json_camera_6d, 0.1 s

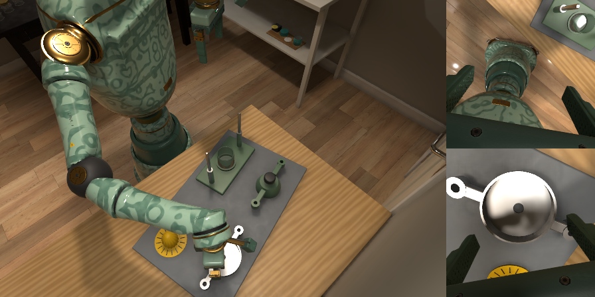R -18 276 725, 4 56 83, 3 83 -56, 109. L -33 -291 772, 5 56 83, -34 79 -51, 110. Base. Camera 826, -5 -56 -83
{"right": {"position": [-0.018, 0.276, 0.725], "rotation": [0.999, -0.049, -0.019, 0.030, 0.828, -0.560], "gripper": 0.109}, "left": {"position": [-0.033, -0.291, 0.772], "rotation": [0.938, 0.262, -0.228, -0.345, 0.788, -0.510], "gripper": 0.110}, "base": [0.000, 0.000, 0.000]}

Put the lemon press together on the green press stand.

{"right": {"position": [-0.017, 0.276, 0.725], "rotation": [0.999, -0.049, -0.019, 0.030, 0.828, -0.560], "gripper": 0.109}, "left": {"position": [-0.034, -0.291, 0.772], "rotation": [0.938, 0.262, -0.229, -0.345, 0.788, -0.510], "gripper": 0.110}, "base": [0.000, 0.000, 0.000]}
